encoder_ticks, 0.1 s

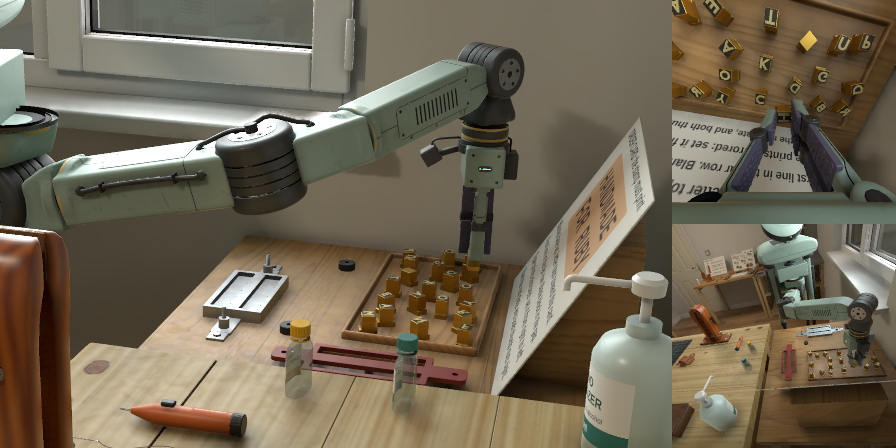R joints 24 102 -80 63 -83 104 -138, 849 84 82, 0 0 -100, 4 100 0, 18. Torso joints 575. Base. Camera 635 -1395 585, 1 95 -31, 100 0 4
2326,3212,1134,2760,1100,3231,482,18,575,0,0,2048

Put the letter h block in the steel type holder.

2421,3247,1123,2913,1173,3206,712,14,575,0,0,2048
